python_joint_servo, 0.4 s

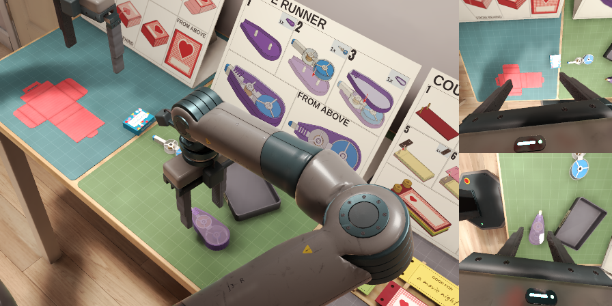R joints 114 34 -105 119 -74 80 6, 500 -127 70, 0 0 -100, 97 -25 0, 64. L joints 115 40 -98 90 109 -98 50, 630 257 175, 0 0 -100, 0 -100 0, 128. Torso joints 526. Base. Camera -16 -537 999, 54 37 -76, 58 -81 2
right.servo_j([1.984, 0.591, -1.827, 2.085, -1.284, 1.392, 0.108])
right.gripper.move(0.064)
left.servo_j([2.001, 0.701, -1.712, 1.574, 1.898, -1.708, 0.872])
left.gripper.move(0.128)
torso.move(0.526)
base.move(0.000, 0.000, 0.000)

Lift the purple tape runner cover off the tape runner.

right.servo_j([1.939, 0.579, -1.862, 2.081, -1.342, 1.353, 0.117])
right.gripper.move(0.060)
base.move(0.000, 0.000, 0.001)
